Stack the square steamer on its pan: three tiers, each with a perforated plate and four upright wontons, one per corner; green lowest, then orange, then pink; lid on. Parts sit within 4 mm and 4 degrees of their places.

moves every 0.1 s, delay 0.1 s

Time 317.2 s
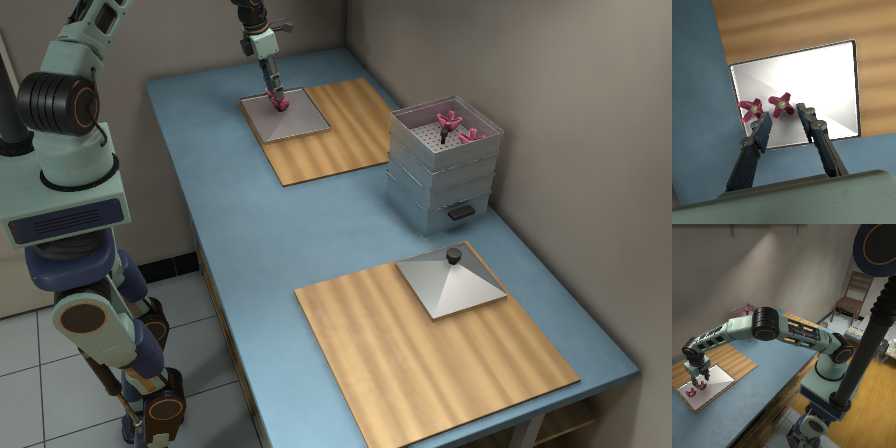C540 R456718658519598508544499410047e393607593

R500499500
hold
hold
hold
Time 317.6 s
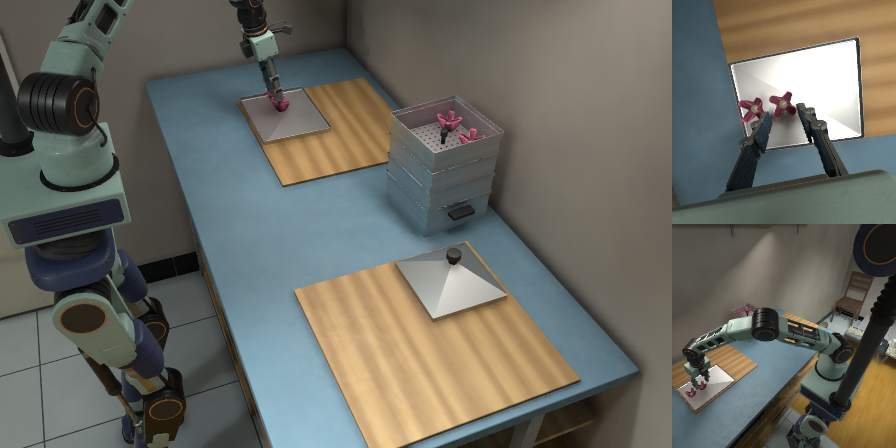C540 R456719658519598509545499411047e393607593

R501505500
R501510500500501500500
R501512500
R500510500
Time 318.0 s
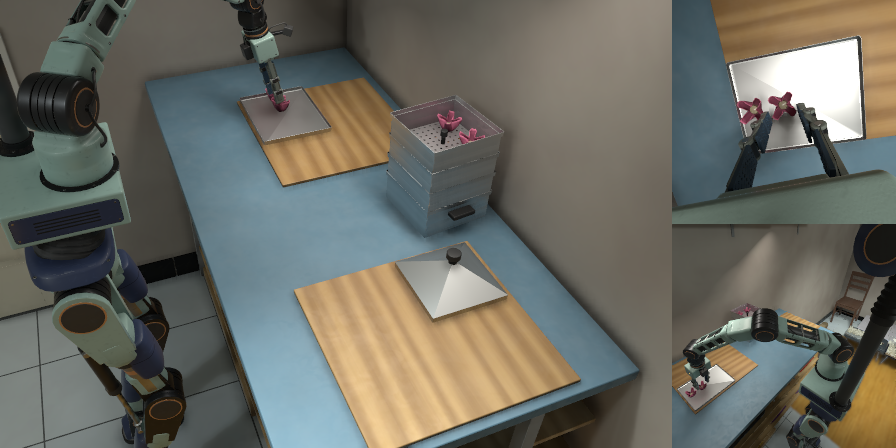C540 R456721658519598509544499410047e393608593

R500507500
R500504501
R500502501
hold
